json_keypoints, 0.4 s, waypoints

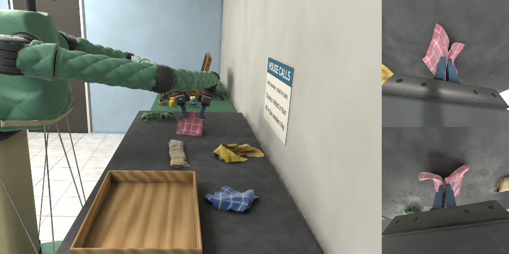R 776 345 943, -25 1 -97, -3 -100 0, 5. L 690 348 944, 24 -1 -97, 3 100 0, 5. Base. Camera 720 -1458 1431, 0 96 -29, 100 0 2
{"right": {"points": [806.0, 343.8, 1059.0, 776.9, 357.1, 942.7, 776.1, 332.6, 942.7]}, "left": {"points": [661.3, 349.0, 1060.8, 690.4, 360.5, 944.2, 689.7, 335.6, 944.3]}, "base": [0.0, 0.0, 0.000]}

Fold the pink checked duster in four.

{"right": {"points": [815.6, 341.3, 1099.0, 788.0, 356.1, 982.6, 785.0, 333.6, 982.7]}, "left": {"points": [671.8, 362.2, 1100.8, 701.6, 370.2, 984.2, 698.4, 346.0, 984.3]}}
